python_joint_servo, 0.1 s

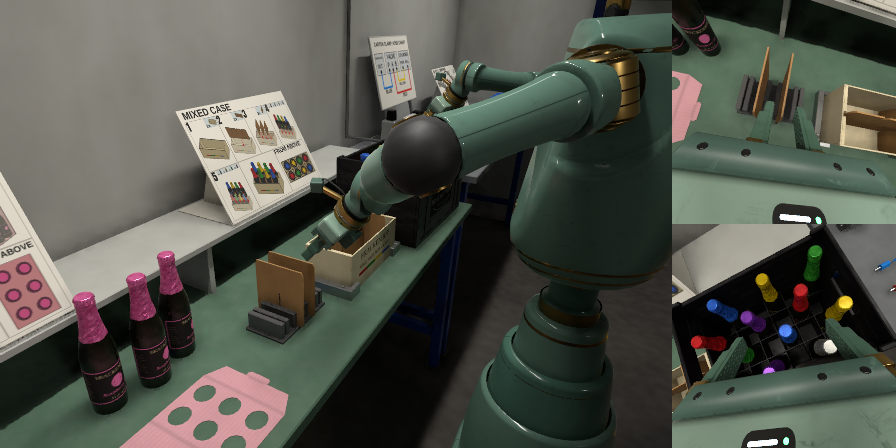R joints 47 69 -45 124 73 -98 -86, 486 -365 310, 58 -17 -79, -27 -96 0, 110. L joints 79 63 -109 117 38 -61 -79, 491 300 177, 65 0 -76, 0 -100 0, 29. Torso joints 402. Base. Camera 42 994 610, 45 -79 -41, -87 -50 1
right.servo_j([0.820, 1.197, -0.783, 2.171, 1.281, -1.716, -1.498])
right.gripper.move(0.110)
left.servo_j([1.377, 1.098, -1.905, 2.034, 0.666, -1.059, -1.371])
left.gripper.move(0.029)
torso.move(0.402)
base.move(0.000, 0.000, 0.000)

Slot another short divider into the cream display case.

right.servo_j([0.820, 1.196, -0.784, 2.169, 1.280, -1.716, -1.499])
left.servo_j([1.361, 1.077, -1.905, 1.996, 0.649, -1.038, -1.371])
